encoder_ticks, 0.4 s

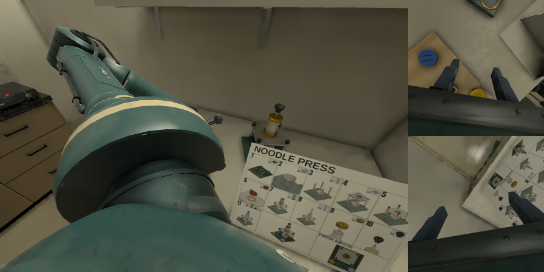R joints 132 27 -115 104 -55 80 -115, 407 -91 360, 0 0 -100, 0 100 0, 110. L joints 52 117 -93 130 -103 25 8, 265 436 121, 41 -13 -90, -19 -98 5, 58. Torso joints 471. Base. Head 66 42. Camera 63 77 586, 30 69 -66, 92 -40 0
3550,2354,739,3228,1427,2954,742,110,2636,3375,993,3532,871,2335,2138,58,471,0,0,2048,2804,2521

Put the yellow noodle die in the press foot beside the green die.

3550,2354,739,3229,1426,2953,742,110,2632,3432,822,3539,1092,2176,1642,58,471,0,0,2048,2804,2521
